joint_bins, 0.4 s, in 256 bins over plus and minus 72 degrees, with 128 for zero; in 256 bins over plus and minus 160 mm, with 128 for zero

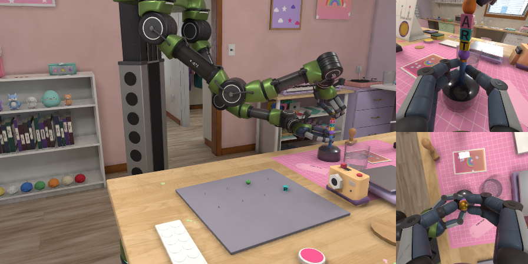R joints -3 46 67 50 -108 66, 749 -70 177, 37 26 -89, 58 -82 0, 14, tips 0 -16 129, 12 15 131, -12 16 131. L joints -15 21 65 86 -50 5, 741 -72 81, 90 -42 -14, -43 -90 0, 7, tips 0 13 145, 12 -11 146, -12 -10 146. Torso joints 551. Base. Camera 635 -1369 467, -31 91 -28, 95 32 -2

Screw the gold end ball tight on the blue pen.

125 120 143 121 144 153 8 128 132 128 128 124 128 128 124 128 128 128 128 128 128 128 0 128 128 128 128 128 128 128 128 128 128 128 128 128
